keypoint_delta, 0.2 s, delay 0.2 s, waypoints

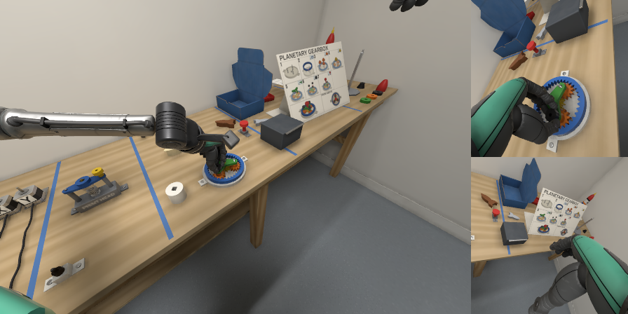R 238 -5 264, 0 100 1, 9 0 100, 96, tips 15 -12 123, 21 106 124, 4 106 125, -13 107 122, -28 104 102. L -77 327 335, -1 100 0, -30 0 -95, 15, tips 17 -32 123, 24 -62 125, 5 -63 125, -10 -41 58, -21 -40 52. Base. Camera 383, -4 66 75, 100 7 0

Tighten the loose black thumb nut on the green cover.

R500500499 L499500500498500519504501483t501476491i497513496m500512494r500500500l501500501 B500500500
